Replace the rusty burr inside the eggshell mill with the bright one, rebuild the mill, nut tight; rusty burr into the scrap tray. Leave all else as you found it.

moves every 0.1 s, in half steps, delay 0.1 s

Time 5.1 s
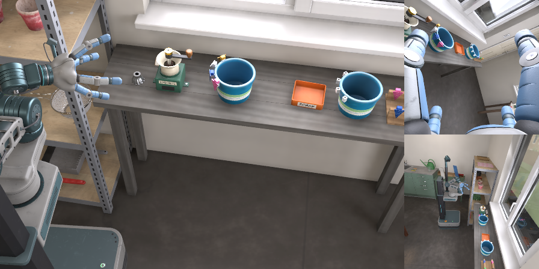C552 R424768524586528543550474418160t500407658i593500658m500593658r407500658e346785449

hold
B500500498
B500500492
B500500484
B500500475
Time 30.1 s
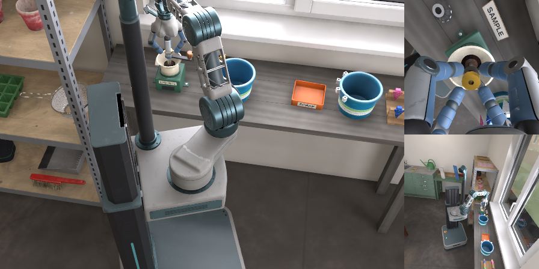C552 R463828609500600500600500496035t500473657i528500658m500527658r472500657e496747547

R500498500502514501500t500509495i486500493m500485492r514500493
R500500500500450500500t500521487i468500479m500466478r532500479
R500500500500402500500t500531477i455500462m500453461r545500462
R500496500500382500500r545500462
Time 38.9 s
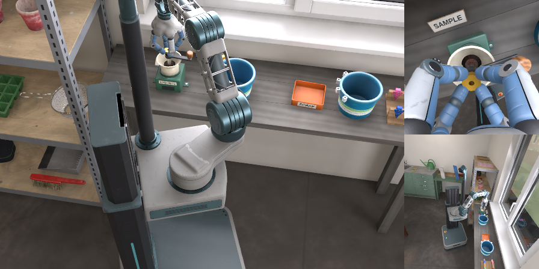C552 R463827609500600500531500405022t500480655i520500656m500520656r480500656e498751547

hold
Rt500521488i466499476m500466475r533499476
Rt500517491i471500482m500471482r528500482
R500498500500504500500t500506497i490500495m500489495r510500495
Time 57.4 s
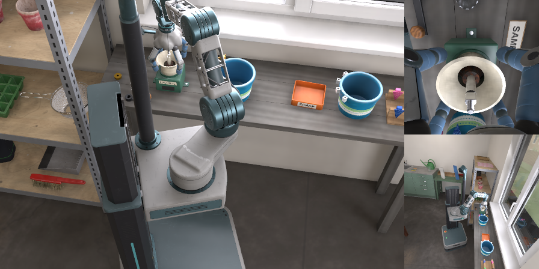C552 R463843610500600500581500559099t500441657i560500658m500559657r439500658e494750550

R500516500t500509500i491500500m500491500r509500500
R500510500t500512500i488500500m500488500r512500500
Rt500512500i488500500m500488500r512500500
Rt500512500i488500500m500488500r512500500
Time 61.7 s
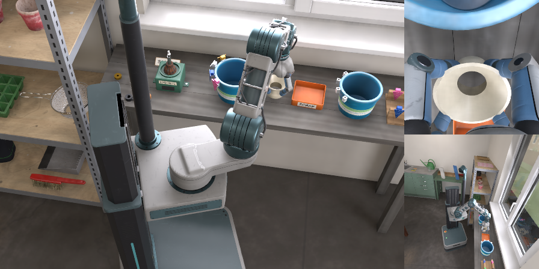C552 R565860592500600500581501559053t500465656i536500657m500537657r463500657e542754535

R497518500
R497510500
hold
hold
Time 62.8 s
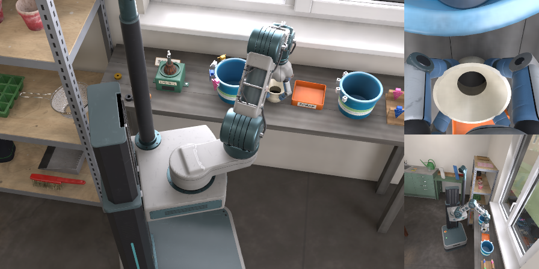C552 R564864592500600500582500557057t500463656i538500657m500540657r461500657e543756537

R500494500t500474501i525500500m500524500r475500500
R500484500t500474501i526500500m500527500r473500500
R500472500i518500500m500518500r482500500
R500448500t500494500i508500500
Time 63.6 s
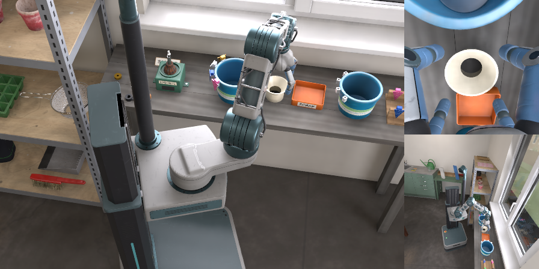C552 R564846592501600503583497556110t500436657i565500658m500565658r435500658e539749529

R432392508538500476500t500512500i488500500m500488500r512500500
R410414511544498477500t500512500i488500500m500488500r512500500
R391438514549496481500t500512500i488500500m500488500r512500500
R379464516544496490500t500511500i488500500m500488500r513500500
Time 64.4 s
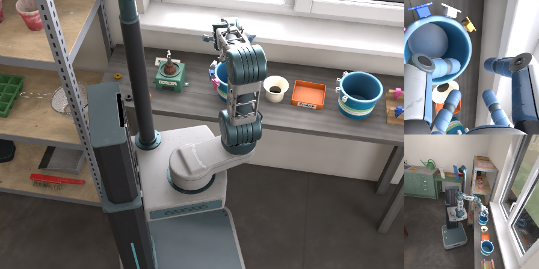C552 R524818599518583554578455544056t500463657i539500658m500539658r461500658e525739498

R371502527469494522500t500504499i492500498m500492498r508500498
R373500528456496520500t500496502i504500502m500504502r496500502
R373500528447496515500
R373504528447498508500
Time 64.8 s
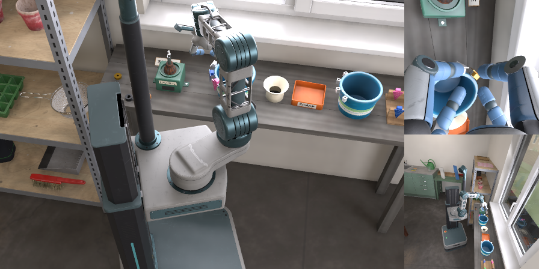C552 R497818603504593537581476553041t500469656i528500655m500529655r472500655e518739514

R376506528455498504500
R391514524466498502500
R415526517480500500500e446534577
R446550513490500500500
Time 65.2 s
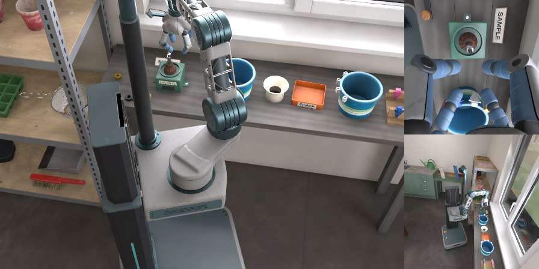C552 R470820608500600505581498559051t500465658i535500657m500535657r465500657e501744540

R476574505
R494586501
R503584500
R503568500
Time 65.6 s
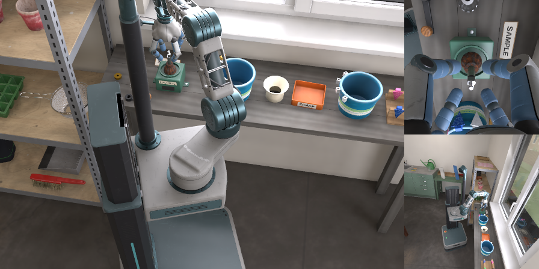C552 R463834609500600500581500559051t500465658i535500657m500535657r465500658e496750548

R503546500
R501526498t500513500i488500500m500488500r512500500
R501512498
R500506500t500514500i488500500m500488500r513500500
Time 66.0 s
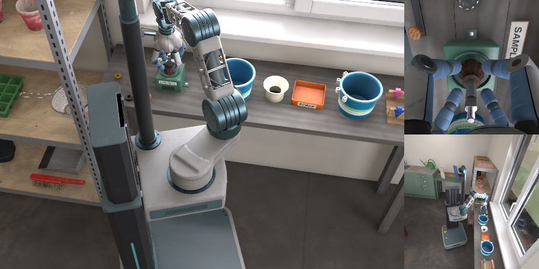C552 R463845609500600500581500559046t500468658i533500658m500533658r467500658e495752550

Rt500506500i489500500m500489500r511500500
Rt500501499i495500500m500495500r506500500
Rt500508496i491500495m500490495r510500495
Rt500522488i472500482m500471482r529500481
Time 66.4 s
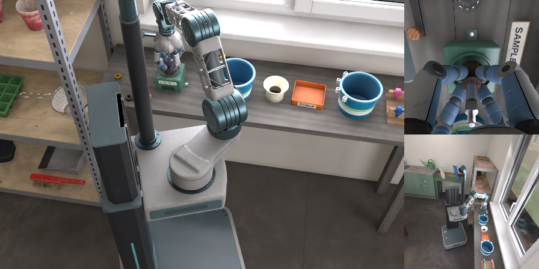C552 R463845609500600500581500559025t500478659i522500659m500522659r478500659e495752551

R500492500t500532480i457500467m500457467r544500466
R502472501t500535476i454500461m500453460r547500460
R502448501t500533477
R502430501i455500462
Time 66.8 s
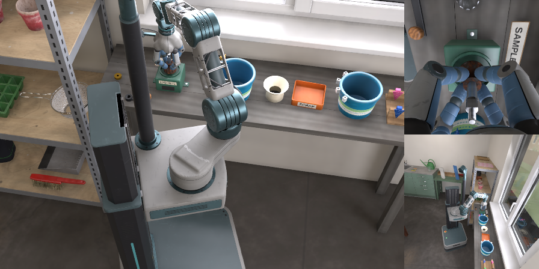C552 R463844609500600500581500559020t500482657i519500657m500521658r480500657e495752550

R502420501
R502416501
R504416501
R507420500
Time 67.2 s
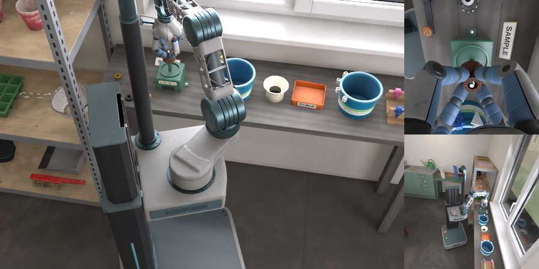C552 R463828609499600500581500559019t500482656i519500657m500521657r481500657e497748546

R531434495503500500500
R570456489508500499500
R606476481520500500500
R627492476531500498500t500531479m500453459
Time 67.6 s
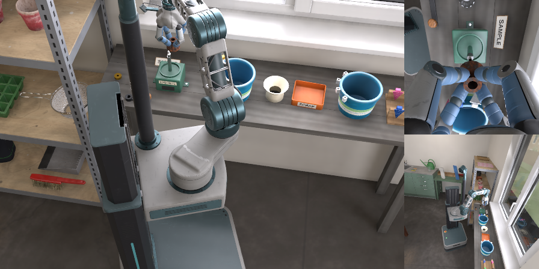C552 R470815609500600503581498559019t500482656i519500656m500521657r481500657e501745541

R633500474541500495500
R633502474547500490500
R633502474550502482500
R633504474547504477500
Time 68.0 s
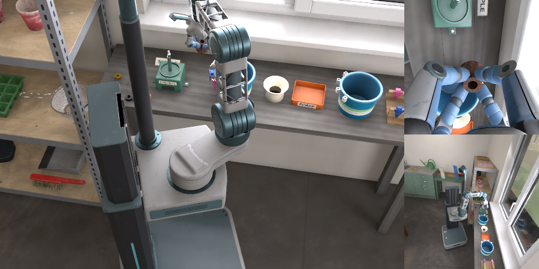C552 R498815605503595531581480556019t500482656i519500656m500521657r481500657e517740517

R634504476539504474500
R634504476530504472500
R633502478516506475500
R633502481500508480500
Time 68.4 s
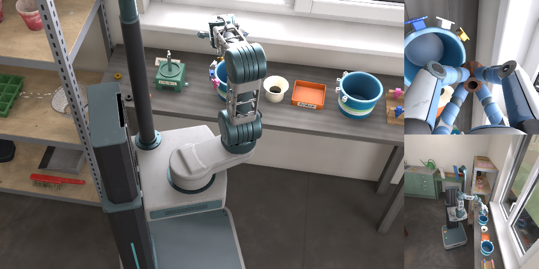C552 R527816600519580557575451544019t500482656i519500656m500521657r481500657e526739497

R635502482487508488500
R635502482474506496500
R636502483465504504500
R637506486458502514500
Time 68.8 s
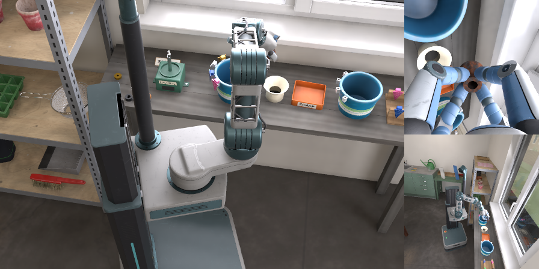C552 R556816596530582549573447545019t500482656i519500656m500521657r481500657e527739497

R634520486455502521500t500530480i455501462
R628542487457502525500
R611568490463502527500
R588592492470502525500
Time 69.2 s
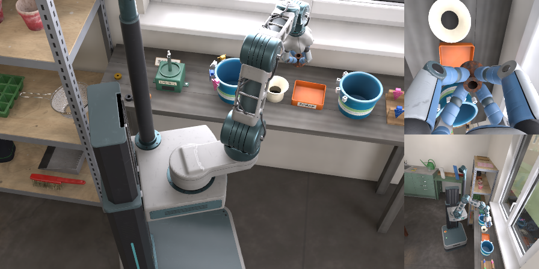C552 R584822592516597519579476557019t500482656i519500656m500521657r481500657e539744518

R559598494479502519500
R531590498486500512500
R513570499494500505500
R504548501t500530481i455501462m500453458r546501460
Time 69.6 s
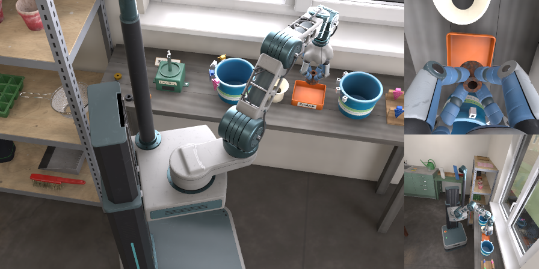C552 R597842590500600501581499559019t500482656i519500656m500521657r481500657e555758534

R500526500
hold
hold
hold
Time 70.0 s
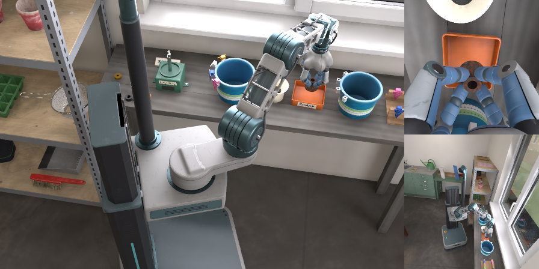C552 R598849590500600500581500559019t500482656i519500656m500520657r481500657e556761536

hold
R497514498
R492530497
R494544498
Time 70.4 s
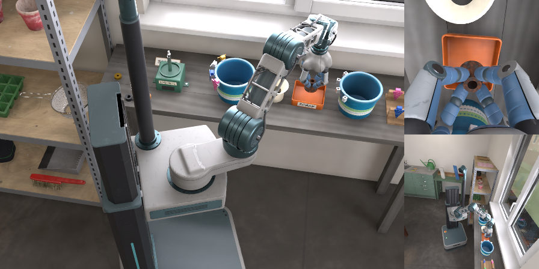C552 R597851590500600500581500559019t500482656i519500656m500520657r481500657e556761536

R498548499e512522504
R500540500e511520505
R500526497502500501500
R497514500
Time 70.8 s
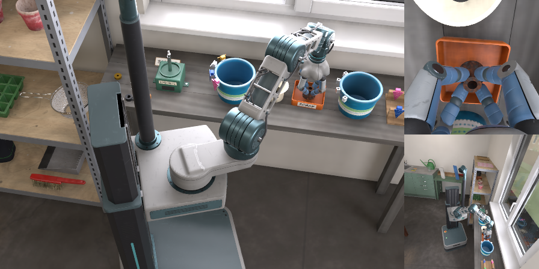C552 R597861590500600500581500559019t500482656i519500657m500520657r481500657e558764537

R500506500
hold
hold
hold
R500500500500502500500t500516492i474501485m500472483r527501484
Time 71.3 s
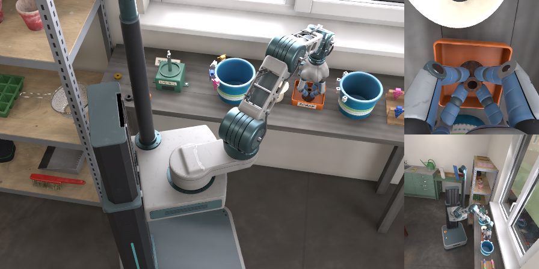C552 R597862590500600500581500559019t500482656i519500656m500520657r481500657e558765538

R500500500500506500500t500499500i499500500m500499500r499500500
R500496500t500498500i502500500m500502500r498500500
R500492500t500496500i504500500m500504500r497500500
R498480499t500490499i510500499m500510499r491500499
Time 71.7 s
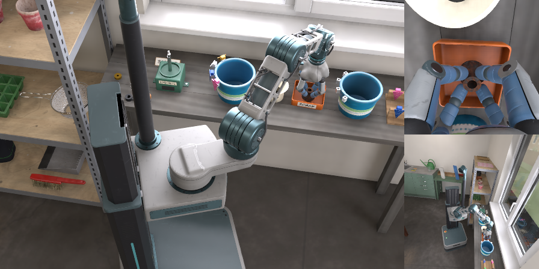C552 R597862590500600500583500556025t500479657i522500657m500523658r478500658e558765538

R498462499t500484500i515500500m500514499r485500499
R496430499501500498500t500489501i511500501m500510500r489500500
R493402502502500497500
R482382501508498493500
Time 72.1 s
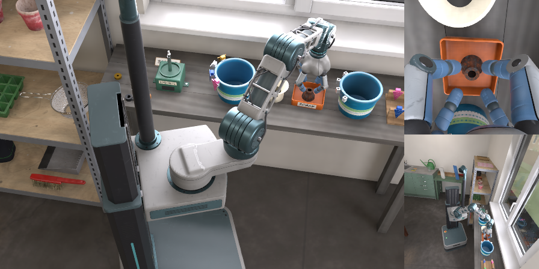C552 R596851590501600501583498556051t500465657i535500657m500535657r465500657e556761535

R472374502511498488500
R454376501516500485500
R434386506521498481500
R414402509525498479500
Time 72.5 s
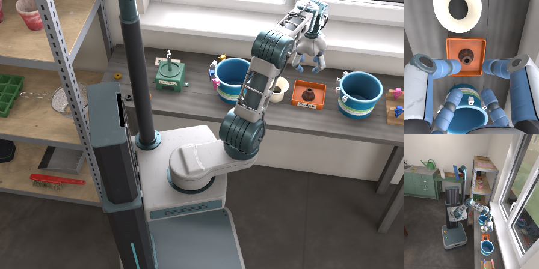C552 R589825591510599512581485556052t500465658i535500658m500536657r465500657e546749525

R399418510529498481500
R385440512530496482500
R373460514532496486500
R368478515534496490500
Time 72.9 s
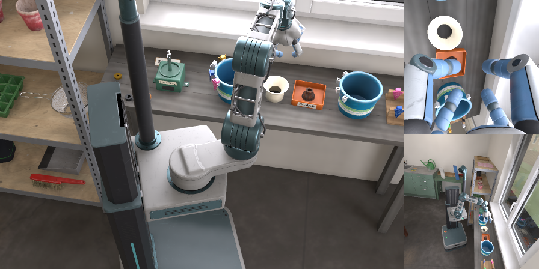C552 R567809594524591534576461552052t500465658i535500658m500536657r465500657e530740507

R368494515534494495500
R369506516529492501500
R369514516524492505500
R369516516517492510500
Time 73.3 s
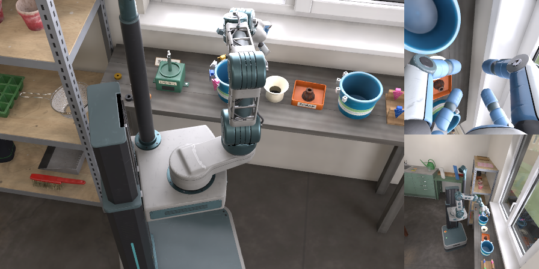C552 R539808598524580555573448544052t500465658i535500658m500536657r465500657e526739493

R368516518514492515500
R370516519507490518500
R370518519497490520500
R370518519487490521500
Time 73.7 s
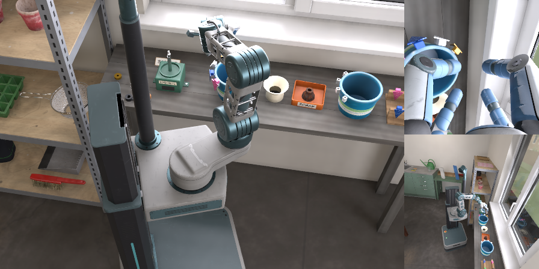C552 R511811602513577562576452544052t500465658i535500658m500536657r465500657e527740497

R371516520481490519500
R371514520475492517500
R370514522469492515500
R367516522465494511500
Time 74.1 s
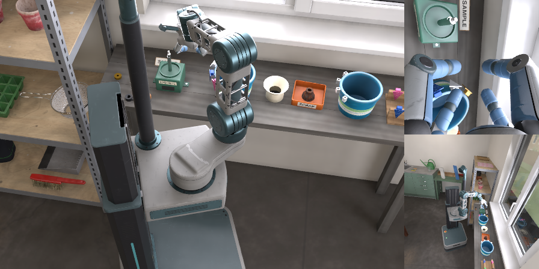C552 R482815605499587550578470554052t500465658i535500658m500536657r465500657e518739510

R370516522462496507500
R370522522463496503500e412526607
R373530521464496498500
R381550520468496496500
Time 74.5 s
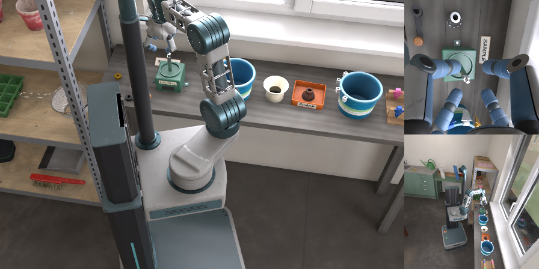C552 R454819609495597524577489562052t500465658i535500658m500536657r465500657e501742532

R391570520471496496500
R415592515476498495500
R440602511484500495500
R464598506491498499500
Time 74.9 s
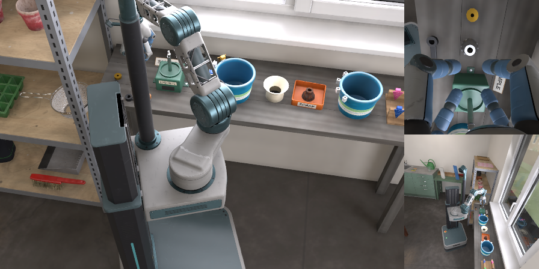C552 R434836612499600504576498565052t500465658i535500658m500536657r465500657e480752552

R482582504496498499500
R494558501
R499536502
R500516500
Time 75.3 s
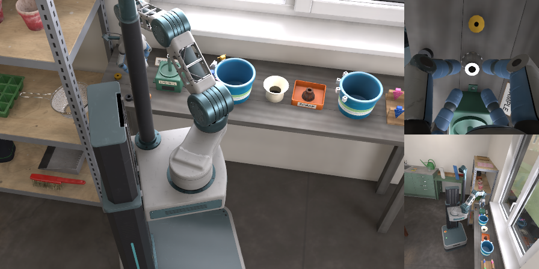C552 R430851612500600500575500566052t500465658i535500658m500536657r465500657e472760560

hold
hold
R503500500
R503502500
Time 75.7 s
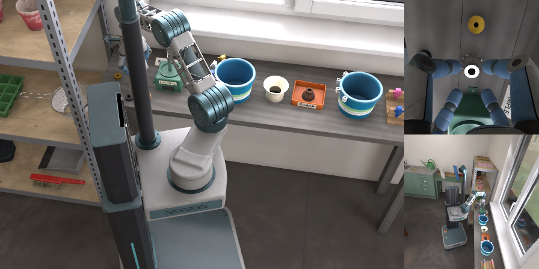C552 R430853612500600500575500566052t500465658i535500658m500536657r465500657e472760560

R500512500
R500524500
R500534500
R500538500
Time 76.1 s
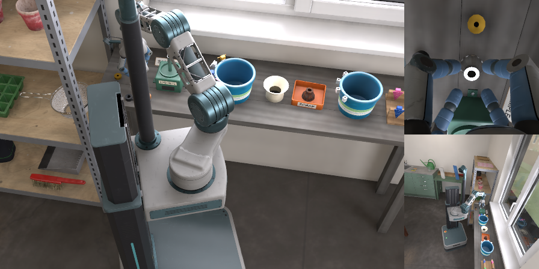C552 R430856613500600500575500566052t500465658i535500658m500536657r465500657e472761561

R500532500
R500520500t500506500i493500500m500494500r505500500
R500510500t500512500i487500500m500488500r511500500
R500506500t500512500i487500500m500488500r511500500
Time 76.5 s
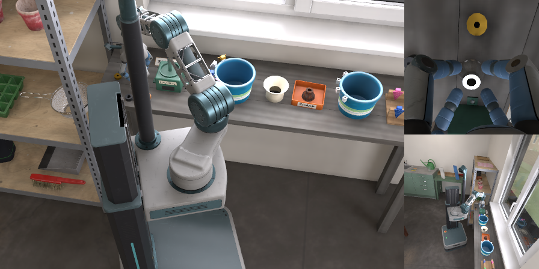C552 R430862613500600500575500566045t500468658i532500658m500533657r467500657e470764562

R500504500t500513500i487500500m500488500r512500500
Rt500506500i494500500m500490500r511500500
Rt500501499m500495500r505500500
Rt500508496i488500494m500490495r509500495
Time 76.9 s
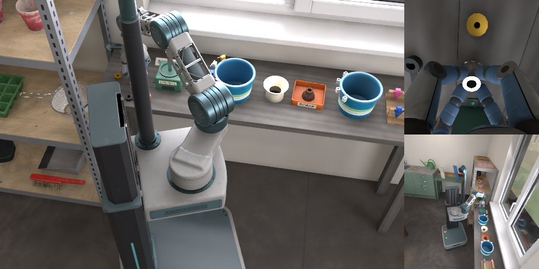C552 R430863613500600500575500566023t500479658i521500659m500521658r479500658e470764563

R500498500t500520489i471500483m500474484r525500484
R500484500t500527484i461500473m500464474r536500475
R501464498i463500474r535500476
R504434498500502500500t500528483i459500469m500461471r538500472
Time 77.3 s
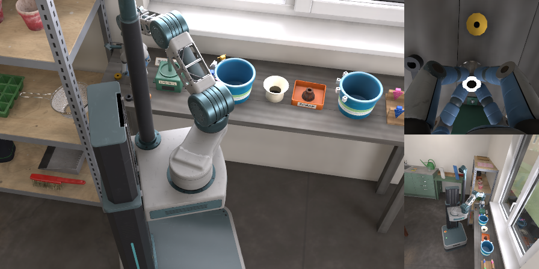C552 R430861613500600500575500566019t500481657i519500658m500519657r480500657e471764562

R511408498500504500500t500530480i456500464m500458466r542500467
R526388499500504500500t500533477i453500459m500454461r545500462
R541382495500506500500
R559388494500506500500
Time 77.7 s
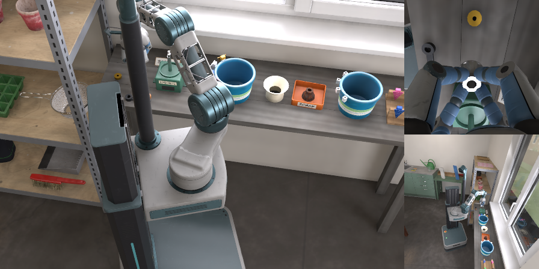C552 R434841612500600501577500564018t500482656i518500657m500519657r481500657e475757558

R575400493498506499500
R589414490498506499500
R591430490498506499500
R586450491
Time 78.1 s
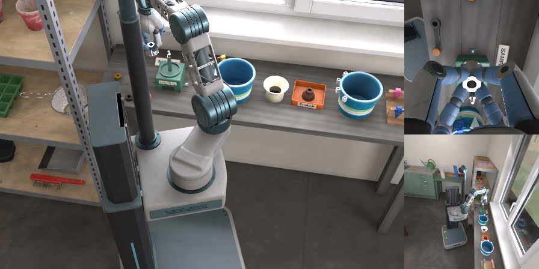C552 R450821611500600501580500560018t500482656i518500657m500519657r481500657e487749550

R572470493498502499500
R548492495
R524508498500502500500
R508510499
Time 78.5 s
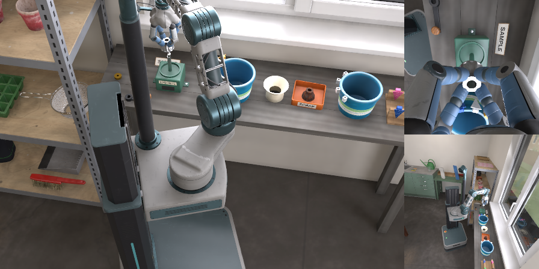C552 R463816609500600500581500559018t500482656i518500657m500519657r481500657e495745545

hold
hold
hold
R500504500
R500510500
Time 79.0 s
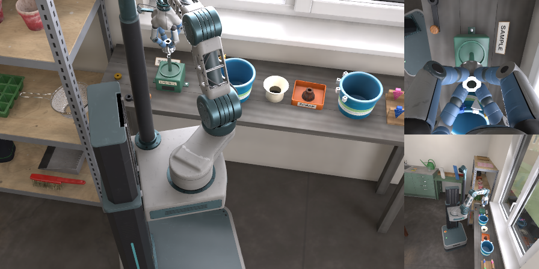C552 R463818609500600500581500559018t500482656i518500657m500519657r481500657e496745545

R500516500
R498518499t500532479m500454460
R500518497
R501514498
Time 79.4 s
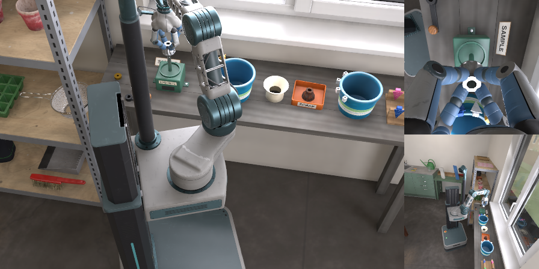C552 R463820609500600500581500559018t500482656i518500657m500519657r481500657e496746545

R502512501
R500510500
R500506500
hold
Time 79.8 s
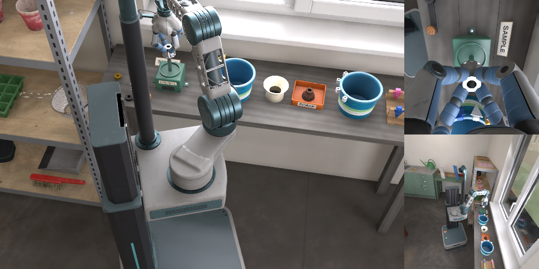C552 R463824609500600500581500559018t500482656i518500657m500519657r481500657e496746546

hold
hold
R500514497
R498534499
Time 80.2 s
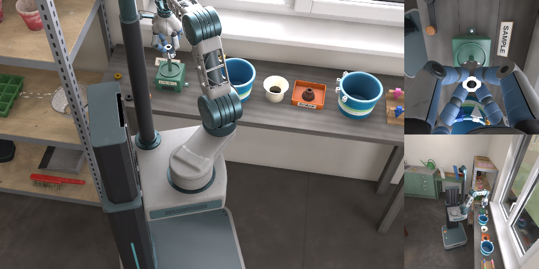C552 R463825609500600500581500559018t500482656i518500657m500519657r481500657e496746546

R500552500
R501560498
R501560498
R501554498
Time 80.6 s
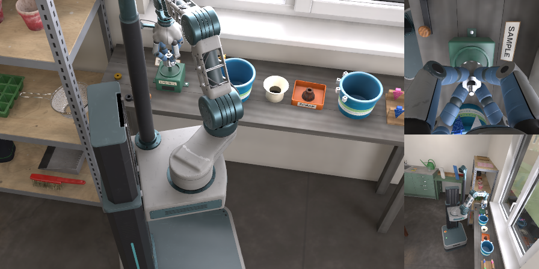C552 R463836609500600500581500559018t500482656i518500657m500519657r481500657e495748548

R501542498
R500526500
R500516500
R500508500
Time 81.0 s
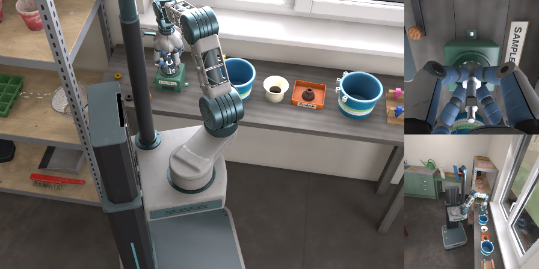C552 R463845609500600500581500559018t500482656i518500657m500519657r481500657e494750551

hold
hold
R500500500500502500500t500517491i472499483m501473483r526499484
R500500500500506500500t500501500i501500500m500501500r501500500
R500498500t500498500i502500500m500502500r498500500
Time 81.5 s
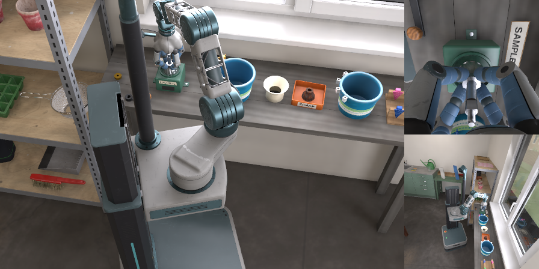C552 R463845609500600500581500558019t500481657i518500657m500519657r480500657e494750551

R500494500t500496500i504500500m500504500r496500500
R500480500t500490499i511500499m500509499r490500499
R501462498t500484500i516500499m500515500r484500500
R501434498t500489500i512500500m500511500r489500500
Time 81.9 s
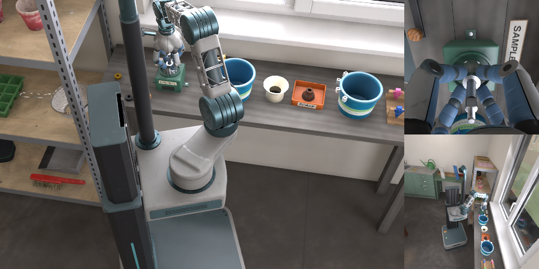C552 R463844610500600500583500556030t500476657i524500658m500525657r475500657e494750550

R501414498i506500500
R507410498r499500500
R518424496501500498500t500493500i507500500m500507500r493500500
R554446490510500500500t500481500i518500500m500519500r482500500
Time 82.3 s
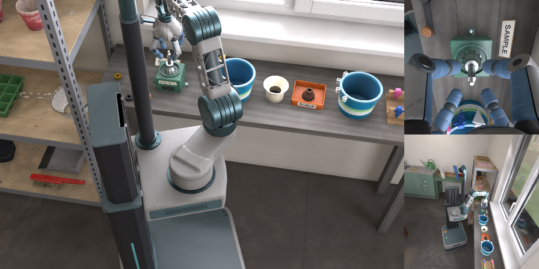C552 R464827609499600501582500557052t500465657i536500657m500535657r464500657e496746546

R590466482519500501500t500471500i529500500m500529500r471500500
R618480475533500499500t500476500i525500500m500525500r475500500
R626490473546500494500t500487500
R628494470553500489500
